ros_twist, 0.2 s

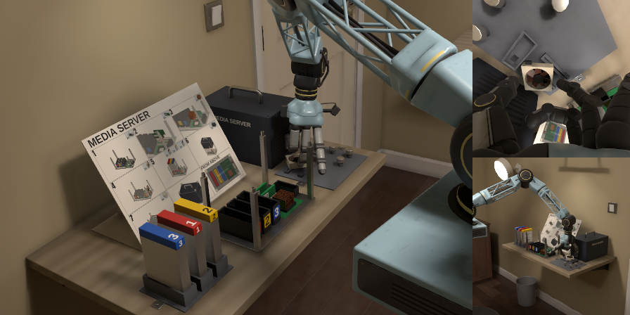R 732 -305 50, 4 13 -99, -80 60 5, 73, tips 0 -76 176, 30 128 154, 0 20 178, -30 -25 119. Base. Camera -202 776 796, 66 -59 -46, -70 -71 -8

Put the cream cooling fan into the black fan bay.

twist: {linear: {x: -0.001, y: 0.002, z: -0.042}, angular: {x: 0.00, y: 0.00, z: 0.00}}
gripper: {position: 0.073}
thumb: {thumb_x: 0.000, thumb_y: 0.000, thumb_z: 0.000}
index: {index_x: 0.000, index_y: 0.000, index_z: 0.000}
middle: {middle_x: 0.000, middle_y: 0.000, middle_z: 0.000}
ring: {ring_x: 0.000, ring_y: 0.000, ring_z: 0.000}
cmd_vel: {linear: {x: 0.000, y: 0.000}, angular: {z: 0.00}}
